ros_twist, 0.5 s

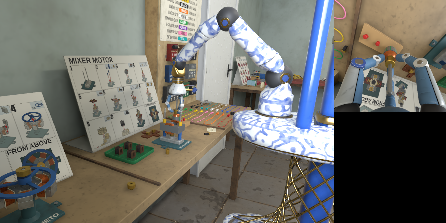R 531 52 103, 1 0 -100, 6 100 0, 30, tips 0 -22 146, 19 11 147, -20 12 146. Base. Camera -37 1170 412, 47 -85 -25, -87 -49 3

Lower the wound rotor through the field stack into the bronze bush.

twist: {linear: {x: 0.000, y: 0.000, z: 0.000}, angular: {x: 0.00, y: 0.00, z: 0.00}}
gripper: {position: 0.006}
thumb: {thumb_x: 0.000, thumb_y: 0.016, thumb_z: -0.003}
index: {index_x: -0.018, index_y: -0.012, index_z: -0.006}
middle: {middle_x: 0.015, middle_y: -0.009, middle_z: -0.004}
cmd_vel: {linear: {x: 0.000, y: 0.000}, angular: {z: 0.000}}
